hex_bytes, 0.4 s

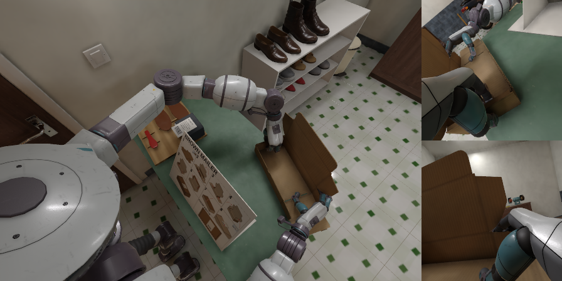R 362 902 245, 15 53 84, 90 -42 11, 67, tips 24 16 149, 30 104 155, 6 104 154. L 223 899 493, -4 99 14, -31 -14 94, 4, tips 22 -46 151, 30 -70 152, 6 -71 152. Base. Camera 1735, -6 86 51, 100 7 0

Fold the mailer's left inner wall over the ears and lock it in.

7D68CF6E58AE7FD89E551800800800800800800800800800800800800800800800FFF800800800800800800800800800800800800
